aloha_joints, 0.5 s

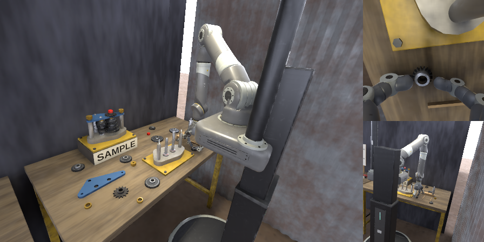R joints 29 47 -1 136 -12 -4 -6, 342 -164 19, 0 0 -100, 99 -16 0, 34, tips 0 -30 158, 30 125 157, 0 27 160, -30 124 157. Torso joints 872. Base. Camera -159 665 589, 56 -74 -37, -77 -63 9
[0.498, 0.828, -0.024, 2.376, -0.216, -0.075, -0.103, 0.22, 0.000, -0.030, 0.158, 0.030, 0.125, 0.157, 0.000, 0.027, 0.160, -0.030, 0.124, 0.157, 0.872, 0.000, 0.000, 0.000]

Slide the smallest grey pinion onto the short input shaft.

[0.494, 0.844, -0.027, 2.371, -0.211, -0.089, -0.099, 0.17, 0.000, -0.024, 0.158, 0.030, 0.124, 0.157, 0.000, 0.021, 0.160, -0.030, 0.124, 0.157, 0.872, 0.000, 0.000, 0.000]
